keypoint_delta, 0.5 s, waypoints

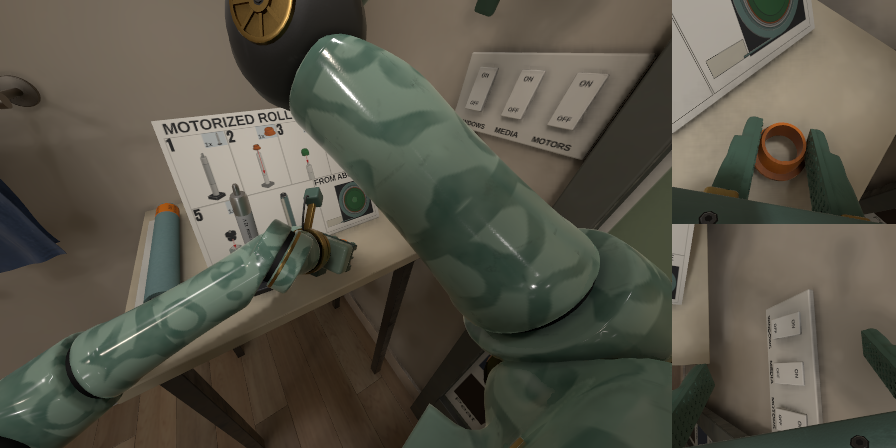R 198 -80 363, 20 72 67, 60 -63 50, 110. L 12 324 348, 40 57 72, 87 0 -48, 32. Base. Head -42 38. Camera 363, 0 61 79, 100 0 0

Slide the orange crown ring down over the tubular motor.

R500500500 L392370386496499502513501492 B500500500
